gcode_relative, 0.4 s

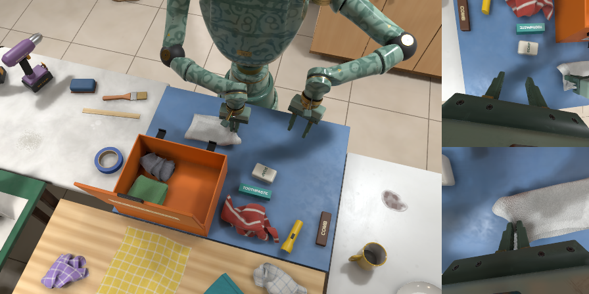R 397 23 58, 10 1 -100, 2 -100 0, 8. L 435 258 199, 35 -12 -93, -31 -95 0, 45. Base. Camera 1169 197 1368, -46 -14 -88, -25 97 -2

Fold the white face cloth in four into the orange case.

T1 G91 G1 X0.0 Y-12.0 Z27.2 A0.0 B0.0 C0.0 S4.9
